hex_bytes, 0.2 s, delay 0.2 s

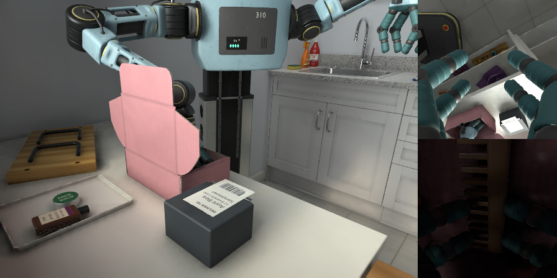R -48 343 656, 10 98 -16, -69 19 70, 27, tips 19 -22 108, 19 21 108, -19 21 108, -19 -22 108. L 454 17 705, 0 100 0, 24 0 -97, 39, tips 19 28 131, 19 -28 131, -19 -28 131, -19 28 131. Base. Camera 348, 0 33 94, 100 0 0

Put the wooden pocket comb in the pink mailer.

800800800800800800C6D8007F380780081B8128008278138007DB815800800800800800800A56800800800800800800800800800800800800800800800
